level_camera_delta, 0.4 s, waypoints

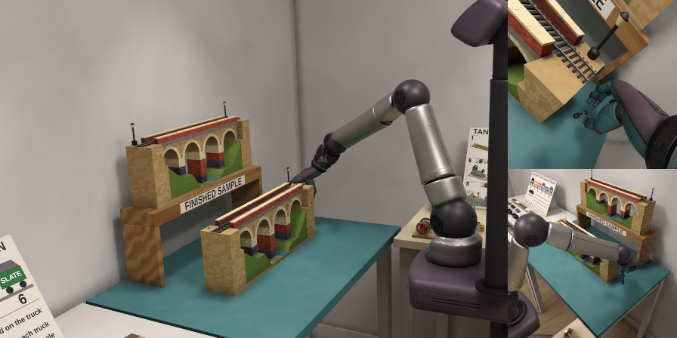R 130 563 1842, 0 100 0, -96 0 27, 27, tips 15 26 125, 24 68 125, 6 68 125, -10 40 66, -22 39 59. Camera 643, -1 23 97, 100 6 0

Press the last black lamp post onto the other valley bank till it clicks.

R501545500500502500501t500500500i500500500m500500500r500500500l500500500
